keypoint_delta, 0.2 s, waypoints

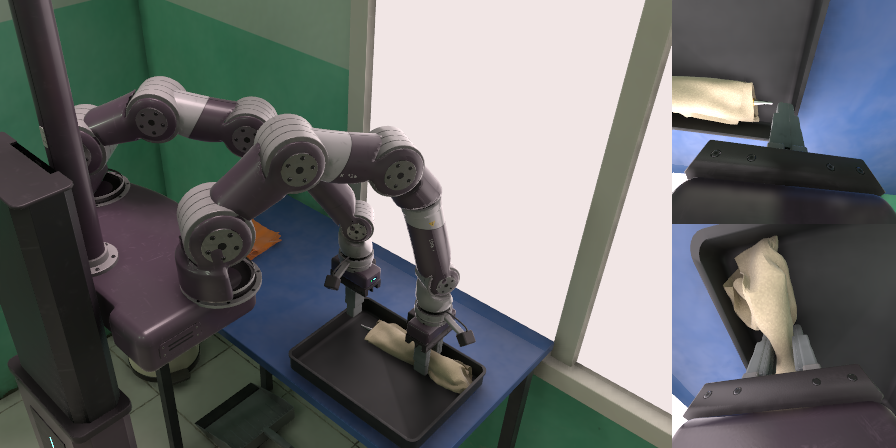R 194 1021 979, 0 100 -1, -67 -1 -74, 26. L 52 991 1102, 0 100 0, -73 0 68, 0. Base. Camera 1041, 1 58 82, 100 -1 0

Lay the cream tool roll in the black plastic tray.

R500500500497501497503501503 L501506499496500504503500497 B500500500
